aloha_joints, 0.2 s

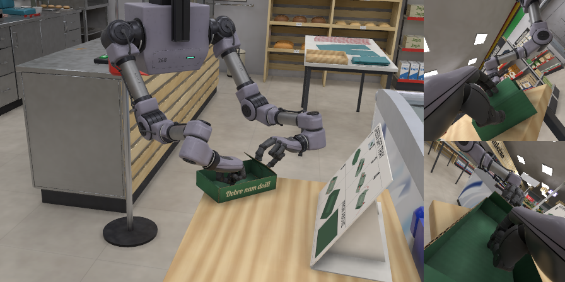R joints 26 -9 82 48 -95 -75, 537 -31 13, 7 33 -94, 3 94 33, 0, tips 21 44 80, 20 37 119, 5 44 75, -11 40 67, -27 37 59. L joints 28 10 72 94 -95 -80, 526 93 66, -2 -74 -67, 2 67 -74, 41, tips 15 -18 124, 23 -74 125, 5 -75 125, -11 -40 66, -27 -38 60. Torso joints 417. Base. Camera 1658 -868 693, -78 52 -35, 54 84 3
[0.490, 0.168, 1.256, 1.648, -1.666, -1.395, 0.42, 0.015, -0.018, 0.124, 0.023, -0.074, 0.125, 0.005, -0.075, 0.125, -0.011, -0.040, 0.066, -0.027, -0.038, 0.060, 0.450, -0.154, 1.431, 0.832, -1.655, -1.312, 0.00, 0.021, 0.044, 0.080, 0.020, 0.037, 0.119, 0.005, 0.044, 0.075, -0.011, 0.040, 0.067, -0.027, 0.037, 0.059, 0.417, 0.000, 0.000, 0.000]

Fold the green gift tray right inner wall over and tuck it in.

[0.483, 0.154, 1.273, 1.622, -1.662, -1.385, 0.44, 0.015, -0.018, 0.124, 0.023, -0.075, 0.126, 0.005, -0.075, 0.125, -0.011, -0.041, 0.066, -0.027, -0.038, 0.060, 0.441, -0.152, 1.426, 0.833, -1.650, -1.321, 0.00, 0.022, 0.043, 0.081, 0.020, 0.041, 0.121, 0.005, 0.044, 0.075, -0.012, 0.040, 0.066, -0.027, 0.037, 0.059, 0.417, 0.000, 0.000, 0.000]
